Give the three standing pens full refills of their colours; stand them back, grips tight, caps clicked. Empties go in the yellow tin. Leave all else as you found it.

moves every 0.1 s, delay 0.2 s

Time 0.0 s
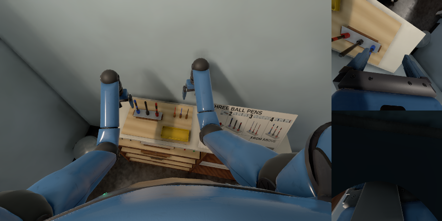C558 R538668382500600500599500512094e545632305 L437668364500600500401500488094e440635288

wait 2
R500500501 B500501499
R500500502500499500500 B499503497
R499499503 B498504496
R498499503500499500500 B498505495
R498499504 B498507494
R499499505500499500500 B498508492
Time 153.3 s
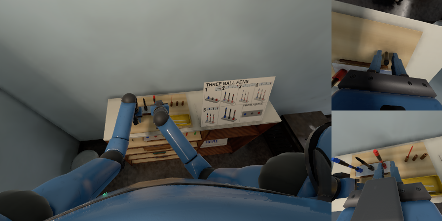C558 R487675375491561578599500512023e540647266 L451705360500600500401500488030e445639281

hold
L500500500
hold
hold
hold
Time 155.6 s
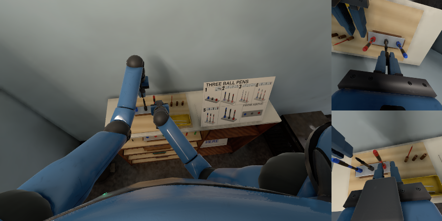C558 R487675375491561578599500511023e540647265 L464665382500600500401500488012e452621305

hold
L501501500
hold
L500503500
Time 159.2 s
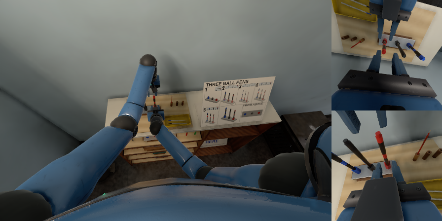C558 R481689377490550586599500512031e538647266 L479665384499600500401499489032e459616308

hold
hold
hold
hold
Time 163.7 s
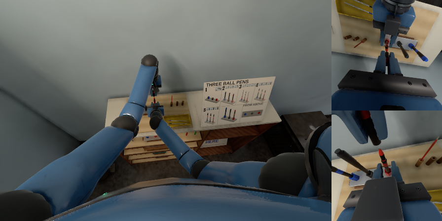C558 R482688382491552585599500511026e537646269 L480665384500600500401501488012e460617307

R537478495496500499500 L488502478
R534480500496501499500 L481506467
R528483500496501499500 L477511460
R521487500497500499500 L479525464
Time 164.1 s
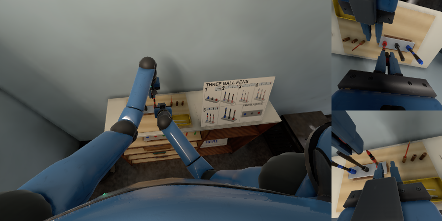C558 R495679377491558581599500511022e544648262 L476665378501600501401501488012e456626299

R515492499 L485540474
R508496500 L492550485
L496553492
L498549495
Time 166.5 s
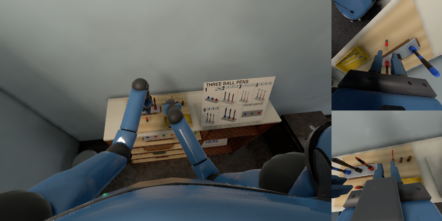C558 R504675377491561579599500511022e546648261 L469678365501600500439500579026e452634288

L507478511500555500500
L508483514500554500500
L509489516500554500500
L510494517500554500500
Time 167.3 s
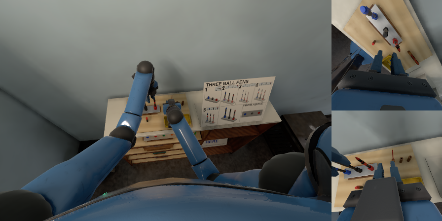C558 R504675377491561579599500511022e546648261 L476667378500600499584500554026e457623302

L507500512501532500500
L505500508501521499500
L502500504500511499500
hold
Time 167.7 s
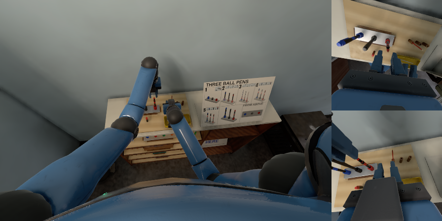C558 R504675377491561579599500511022e546648261 L480668384500600500600500507026e459617307

hold
hold
L501508500500500501500
L501517500
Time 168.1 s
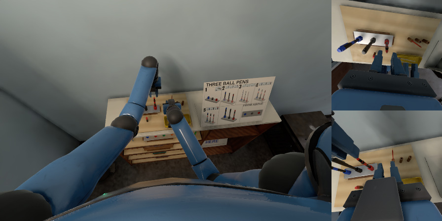C558 R504675377491561579599500511022e546648261 L480667384501600500600499504026e460617307

L500520500
L499520500
L500517500
L500513500
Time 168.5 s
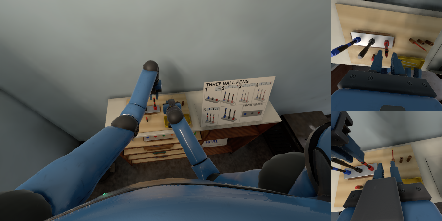C558 R504675377491561579599500511022e546648261 L480676384500600500600500503026e460617307

L500506500501500500500
hold
hold
L500500499500500500474
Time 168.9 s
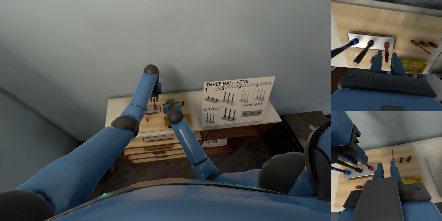C558 R504675377491561579599500511022e546648261 L480679385500600500600500503026e460617307

hold
L500500500
hold
hold
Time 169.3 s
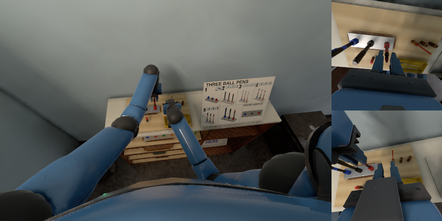C558 R504675377491561579599500511022e546648261 L480679384500600500600500503009e460617307

hold
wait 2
L500499500500477500500
L500499500500455500500
L500500500500447500500
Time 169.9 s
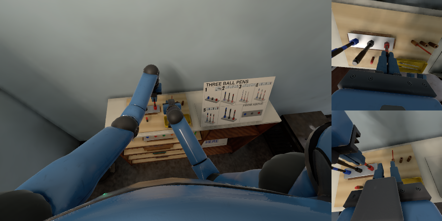C558 R504675377491561579599500511022e546648261 L480679385500600500600500508008e460617307

L500500500500447500500
L500500500500447500500
L500500500500446500500
L500500500500446500500
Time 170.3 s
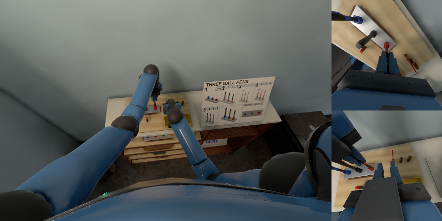C558 R504675377491561579599500511022e546648261 L480679385500600500564500577008e460617307

L500499500500447500500
L500499500500447500500
L500499500500446500500
L500500499500446500500
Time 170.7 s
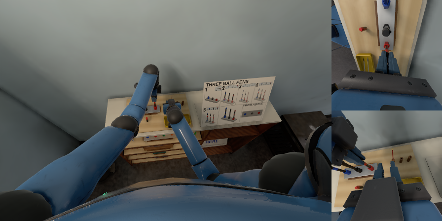C558 R504675377491561579599500511022e546648261 L480679385500600500488500599008e460617307

L500500499501446500500
L500500500500446500500
L500499500500446500500
L500499500500447500500
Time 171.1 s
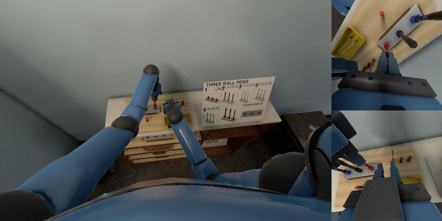C558 R504675377491561579599500511022e546648261 L480679384500600501419500559008e460617307

L500500500500447500500
L500500500500446500500
L500499500501446500500
L500499500501446500500
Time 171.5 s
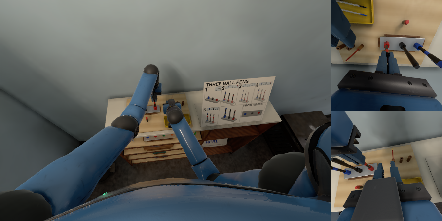C558 R504675377491561579599500511022e546648261 L480679385500600500402500482008e460617307

L500500499500447500500
L500500500500447500500
L500500500501446500500
L500499500501446500500
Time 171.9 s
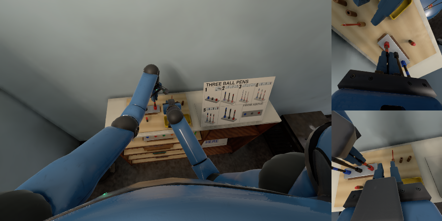C558 R504675377491561579599500511022e546648261 L480679385499600500445500416008e460617307

L500499500500447499500
L500499500500446499500
L500500500500446500500
L500500500500446500500
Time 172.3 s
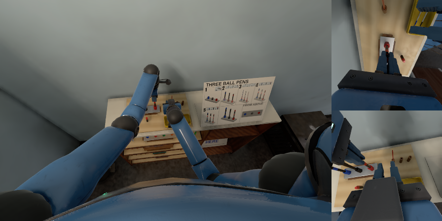C558 R504675377491561579599500511022e546648261 L480679385500600500523500403008e460617307

L500499500501450500510
L500499500501469500509
hold
hold
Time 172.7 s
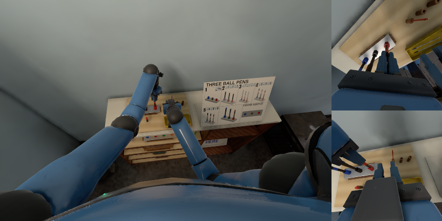C558 R504675377491561579599500511022e546648261 L480679385500600500583500445008e460617307

L500500500
hold
L500500499500504500500
L500500499500522500500
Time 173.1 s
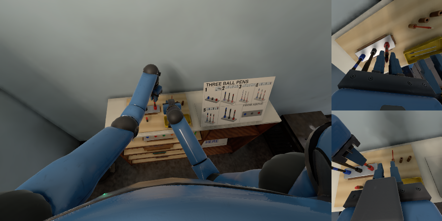C558 R504675377491561579599500511022e546648261 L480679385500600501585500448017e460617307

L500500500500542501500
L500499500500552501500
L500499500499554500500
L500500500499554500500
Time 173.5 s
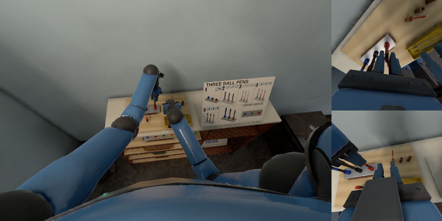C558 R504675377491561579599500511022e546648261 L480679385499600501556501417017e460617307

L500500500500554500500
L500500499500553500500
L500500499500553500500
L500499500500554500500
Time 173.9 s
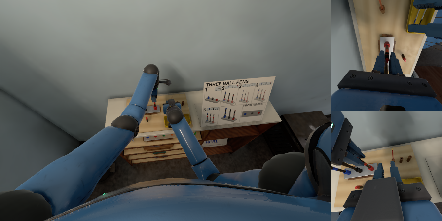C558 R504675377491561579599500511022e546648261 L480679385500600500477500403017e460617307

L500499500500554500500
L500500500500553500500
L500500500499553500500
L500500500499553501500
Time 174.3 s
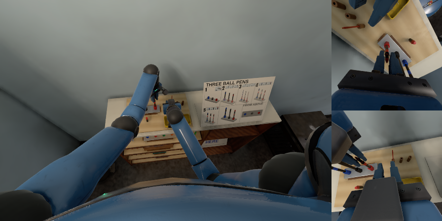C558 R504675377491561579599500511022e546648261 L480679385500600501414500450017e460617307

L500499500500554500500
L500500499500554500500
L500500499500553500500
L500500500500554500500
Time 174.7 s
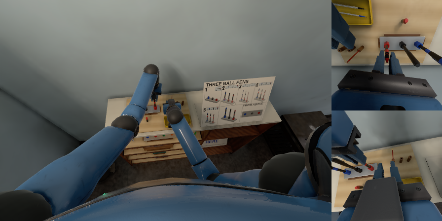C558 R504675377491561579599500511022e546648261 L480679385500600500404500528017e460617307

L500499500500554500500
L500499500500553500500
L500500500500553500500
L500500500500554500500
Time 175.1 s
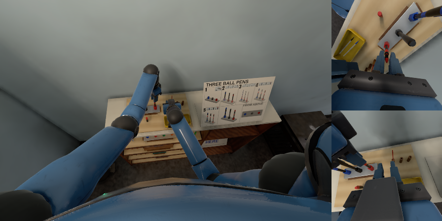C558 R504675377491561579599500511022e546648261 L480679385500600500454500589017e460617307

L500499500500554500500
L500499499500554500500
L500500499500554500500
L500500500500553500500
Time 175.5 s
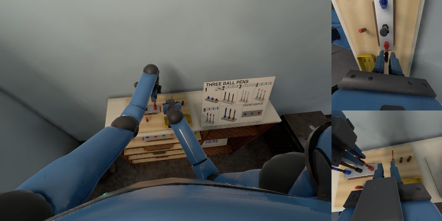C558 R504675377491561579599500511022e546648261 L480679385500600500533500594017e460617307

L500500500500553500500
L500500500500554500500
L500500500500550500500
L500499500500531500500
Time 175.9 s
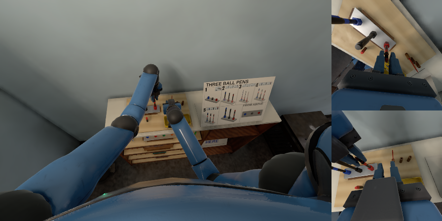C558 R504675377491561579599500511022e546648261 L480679385500600500591500540017e460617307

hold
hold
L500500500501500500483
hold
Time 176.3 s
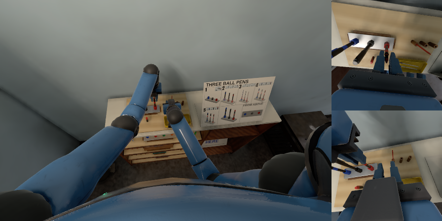C558 R504675377491561579599500511022e546648261 L480679385500600500600500504017e460617307

L500500499500500500500
hold
hold
hold
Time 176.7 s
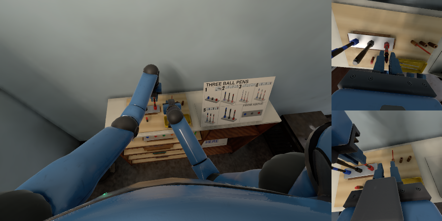C558 R504675377491561579599500511022e546648261 L480679385500600500600500503011e460617307

hold
hold
L500499500500477500500
L500499500500455500500
L500500500500448500500
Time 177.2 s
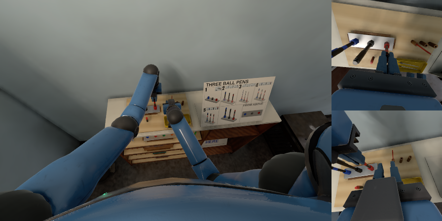C558 R504675377491561579599500511022e546648261 L480679385500600500600500508008e460617307

L500500500500447500500
L500499500500446500500
L500499500500446500500
L500499500500446500500
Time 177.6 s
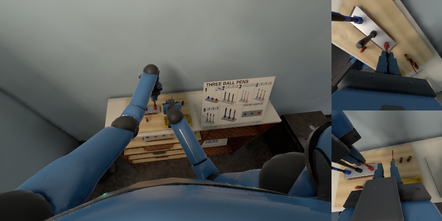C558 R504675377491561579599500511022e546648261 L480679385500600500564500577008e460617307

L500500500500446500500
L500500500500447500500
L500499499501447500500
L500499499501446500500
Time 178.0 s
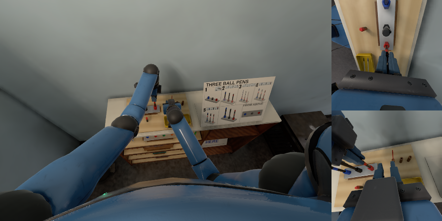C558 R504675377491561579599500511022e546648261 L480679385500600500488500599008e460617307

L500500500500446500500
L500500500500446500500
L500500500500446500500
L500500500500447500500
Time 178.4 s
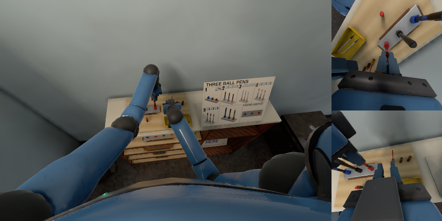C558 R504675377491561579599500511022e546648261 L480679385499600500419500559008e460617307

L500499500500447500500
L500499500501446500500
L500499500501446500500
L500500500501447500500
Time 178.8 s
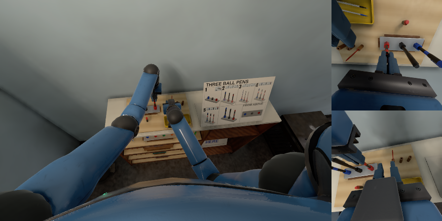C558 R504675377491561579599500511022e546648261 L480679385499600500402499482008e460617307

L500500500500447500500
L500500500500446500500
L500499500501446500500
L500499500501446500500
